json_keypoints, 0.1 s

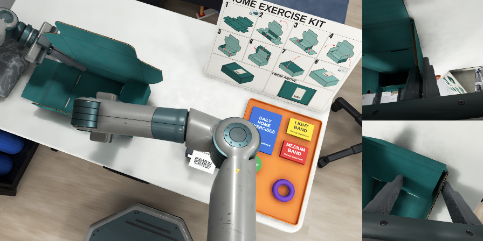R 504 178 809, 23 0 -97, -96 -19 -22, 79. L 647 371 777, 0 -82 -57, 100 0 0, 3. Base. Camera 317 -93 1767, 25 9 -96, 33 -94 0
{"right": {"points": [477.1, 178.1, 926.3, 551.7, 187.3, 820.5, 457.2, 168.7, 798.4]}, "left": {"points": [647.4, 469.6, 845.7, 658.6, 371.4, 776.8, 636.0, 371.4, 776.7]}, "base": [0.0, 0.0, 0.000]}

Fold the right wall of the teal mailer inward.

{"right": {"points": [496.1, 165.9, 918.4, 550.8, 182.6, 801.9, 457.9, 149.7, 795.4]}, "left": {"points": [647.1, 469.6, 845.8, 657.6, 371.2, 777.2, 637.6, 371.2, 777.0]}, "base": [0.0, 0.1, 0.000]}
